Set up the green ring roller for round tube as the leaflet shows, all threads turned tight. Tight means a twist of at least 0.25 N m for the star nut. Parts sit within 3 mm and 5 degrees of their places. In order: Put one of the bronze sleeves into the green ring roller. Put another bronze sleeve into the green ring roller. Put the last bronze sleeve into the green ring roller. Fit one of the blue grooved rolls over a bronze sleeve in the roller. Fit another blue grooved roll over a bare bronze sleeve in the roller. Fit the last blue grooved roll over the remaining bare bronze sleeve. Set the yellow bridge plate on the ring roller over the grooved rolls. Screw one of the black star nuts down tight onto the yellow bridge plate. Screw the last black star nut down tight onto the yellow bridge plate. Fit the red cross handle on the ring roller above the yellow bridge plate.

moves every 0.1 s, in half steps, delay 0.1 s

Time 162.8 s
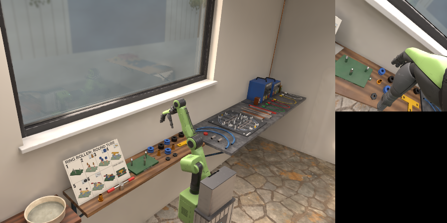C523 R510717692501600500432500573096t515488623i521606624m504606625r487607622e559728648

hold
R500498500e500498500
R500494500e500494500
R500486500e500486500
R500478500e500478500
R500472500e500472500
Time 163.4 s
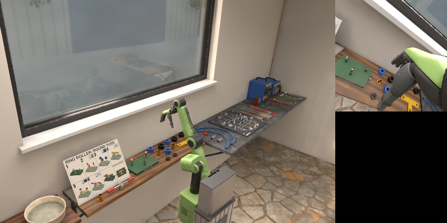C523 R511716692501600500432500573096t515488623i521606624m504606625r487607622e559726648

R500466500e500466500
R499460501e497462503
R499454501e494460505
R499448499e496458504
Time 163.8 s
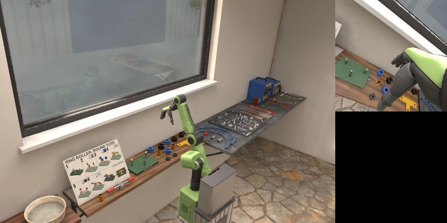C523 R511708692501600500432500573096t515488623i521606624m504606625r487607622e559718648

R499442499e499454501
R500444500e500452500
R500448500e500454500
R499448501e501452499
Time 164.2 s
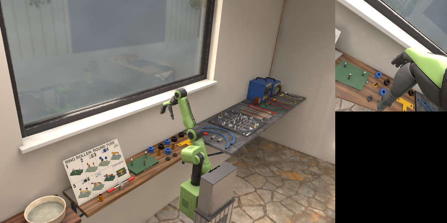C523 R511698692500600501432499573096t515488623i521606624m504606625r487607622e558710649

R499446501e500454500
R500448500e500454500
R499450501e500452500
R499450501e500454500
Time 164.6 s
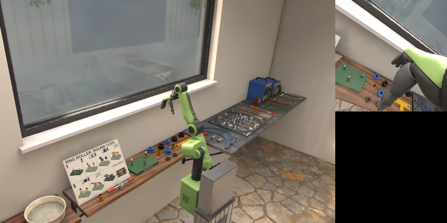C523 R511688692500600501432499573096t515488623i521606624m504606625r487607622e558700649

R499450501e500454500
R499448499e500454500
R499448499e500454500
R499448501e500454500
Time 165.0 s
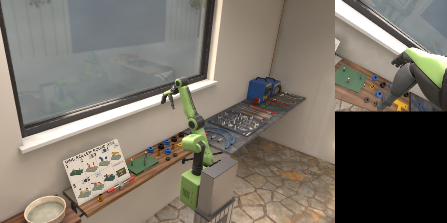C523 R511678692500600501432499573096t515488623i521606624m504606625r487607622e559690649

R499448501e500454500
R499450501e500454500
R499450501e500454500
R500448500e500454500
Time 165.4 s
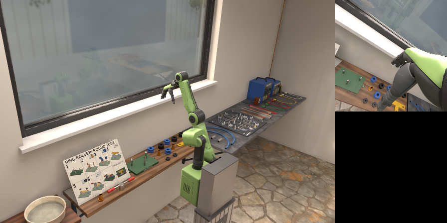C523 R511667692500600501432499573096t515488623i521606624m504606625r487607622e558678649

R500446500e500454500
R500446500e500454500
R499448501e500454500
R499448501e500454500
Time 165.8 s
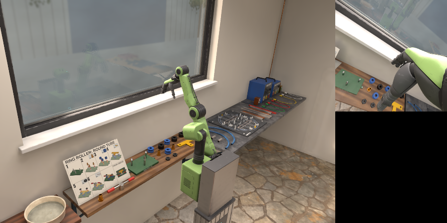C523 R511658692499600502432499573096t515488623i521606624m504606625r487607622e559670649

R499450501e500454500
R499450501e500454500
R499450501e500454500
R497448500e500454500
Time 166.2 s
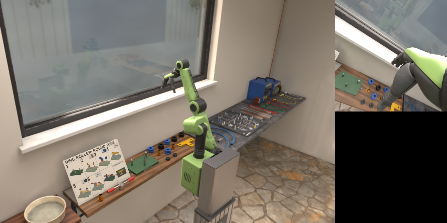C523 R511648692500600501432499573096t515488623i521606624m504606625r487607622e559660649

R497448500e500454500
R497448500e500454500
R500450500e500454500
R500450500e500454500
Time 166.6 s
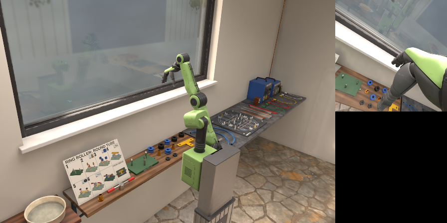C523 R510637692500600501432499573096t515488623i521606624m504606625r487607622e558648649

R500448500e500454500
R499448501e500454500
R499450501e500454500
R499452501e500454500
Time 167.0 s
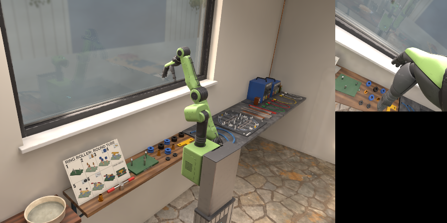C523 R511628692500600501432499573096t515488623i521606624m504606625r487607622e559640649

R499458501e500452500
R500466500e507454493
R500474500e507466493
R501482499e504480496
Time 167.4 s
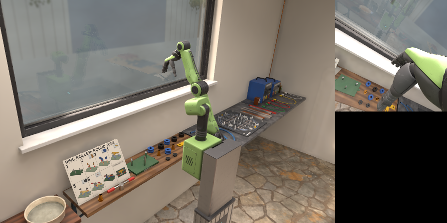C523 R510619692501600500432500573096t515488623i521606624m504606625r487607622e559629648

R500490500e500490500
Re499496501
hold
hold
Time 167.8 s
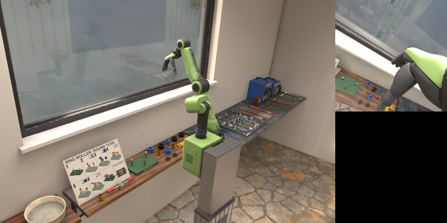C523 R511617692501600500432500573096t515488623i521606624m504606625r487607622e560628648

hold
E496502
E479513
E449531
E414551
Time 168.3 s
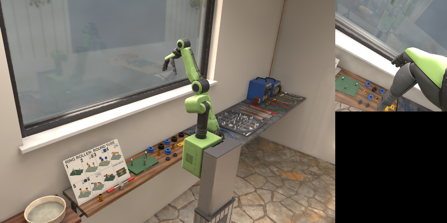C523 R511617692501600500432500573096t515488623i521606624m504606625r487607622e559628648

E383569
E364581
E359584
E369578
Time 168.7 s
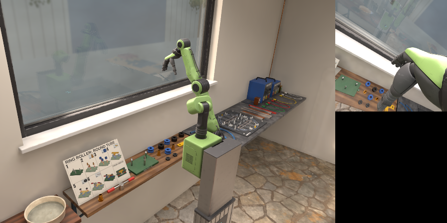C523 R510617692501600500432500573096t515488623i521606624m504606625r487607622e559628648

E393563
E429542
hold
hold
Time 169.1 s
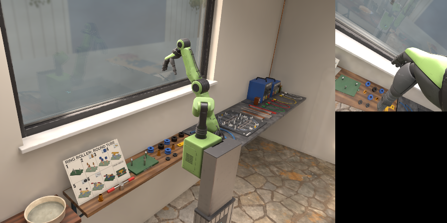C523 R511617692501600500432500573096t515488623i521606624m504606625r487607622e559628648

hold
hold
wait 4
Ri501500500r500487501
Ri502500500m501500500r500460494
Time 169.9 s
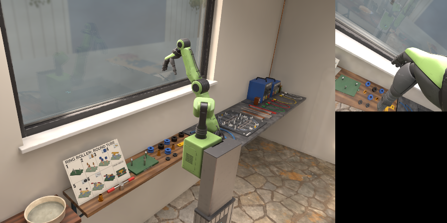C523 R511617692501600500432500573096t515488623i521606624m504606625r487607622e559628648

Rm502500500r502439468
Ri502500500m502500500r503448451
Rr503474452
hold
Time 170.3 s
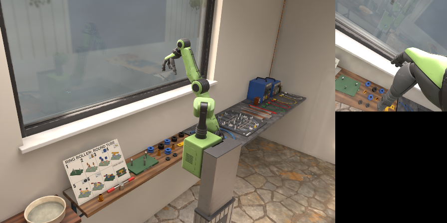C523 R511617692501600500432500573096t515488623i523605624m506606625r489546594e559628648

Rr500500490
Rt500501501i500497501m500498500r500500497
R493498505502500502500t500510501i500487501m500490500
R486496514505500505500t500511501i500485501m500488500
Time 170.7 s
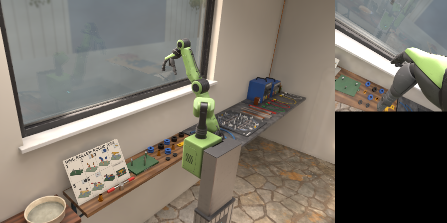C523 R511617692501600500432500573096t515488623i524605624m506606625r490540567e559628648

R479496523507500507500t500515501i500488500m500488500
R476496530509500509500t500513500i500490499m500488500
R474494532510500511500t500513500i500489500m500488500e480518525
R476494530510500511500t500513500i500488500m500488500e464532542
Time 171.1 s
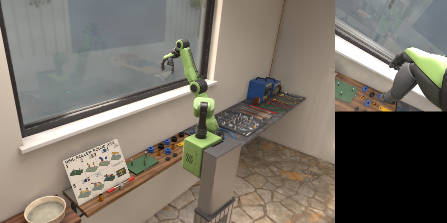C523 R507617696496600505432494573071t515504624i524588625m506592625r490540566e557630651

R475498534512500512500t500512500i500488500m500488500e457544551
R465504548517500518500t500510500i500495500m500489500e450558560
R459508561522500523500t500502500i500495500m500495500e447572567
R459516565526500526500t500502500m500496500
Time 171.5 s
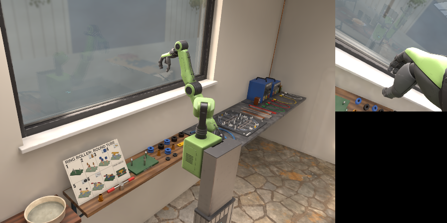C523 R499616706484597516433477571041t515519624i524575625m506575625r490540566e546642664

R465526562528502526500
R476540554528502526500t501512498i499494499m500493498r500500498
R487550546528504526500t500502500i500498500m500498500r500500499
R501568536526504524500i500501500m500501500r500500501
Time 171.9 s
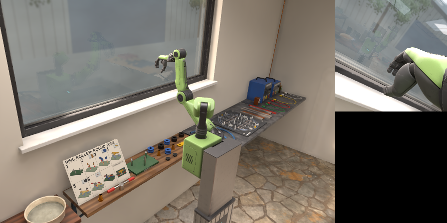C523 R493621718469589532439455566035t515521624i524571625m506572625r490540566e537658675

R512582528525506520500r500500501
R523596519523506517500
R532606511520508513500
R535610503516508510500
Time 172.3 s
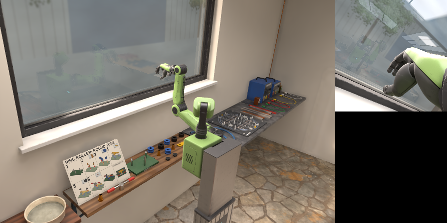C523 R494637725458576549450435558036t515522624i524572625m506573625r490540566e532688686

R536612497511508506500
R536612495509508503500
R534612495504508499500
R530610496500508498500
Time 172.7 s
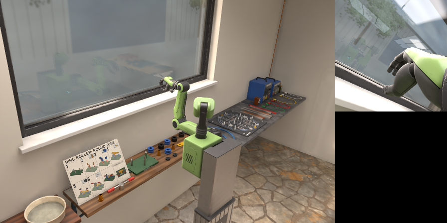C523 R501660725456568558457427554036t515521624i524572625m506573625r490540566e535716690

R528610498495508497500
R525612502491508495500
R521612507487508492500
R518612511483508492500
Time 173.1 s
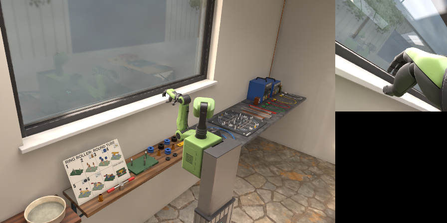C523 R508686725461571559459430558036t515521624i524572625m506573625r490540566e546742688

R515610516480510491500
R515612520478510491500
R514612524476512491500
R516610524474512492500
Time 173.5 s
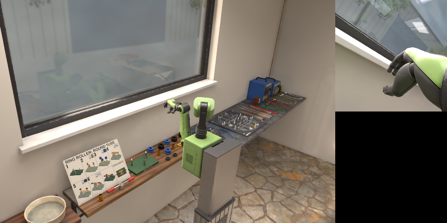C523 R511706727468579552459439568036t515521624i524572625m506573625r490540566e554753685

R518608524474512490500
R520610523476514489500
R522610523476514491500
R525610520476516491500
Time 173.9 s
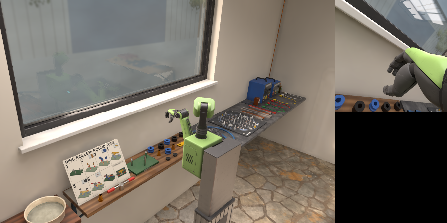C523 R515729732478589539463455581036t515521624i524572625m506573625r490540566e564763681

R529608518476516489500
R531602516478516489500
R530592514480514491500
R526570508485512494500
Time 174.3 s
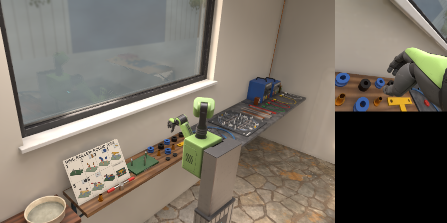C523 R522754736489596524471474592036t515521624i524572625m506573625r490540566e576771676

R519546503491508495500
R510520500495504497500
R504506499
R500500500
